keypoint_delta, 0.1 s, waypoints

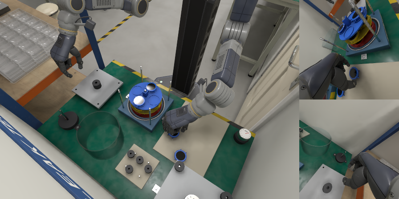R -296 518 471, 7 100 -5, -57 0 -82, 22, tips 15 21 124, 15 72 126, 6 43 74, -10 41 66, -22 39 59. L 86 653 284, -1 98 -21, 100 0 -4, 31, tips 15 -15 125, 15 -79 126, 6 -44 74, -10 -40 66, -21 -39 59. Base. Camera 691, -1 84 54, 100 2 0

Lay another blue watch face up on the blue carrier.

R500500500502499504497499496t500500500i500500500m500500499r500500500l501500500 L500511500496499501505499501t500501500i500500500m500500501r500501500l501500500 B500500500
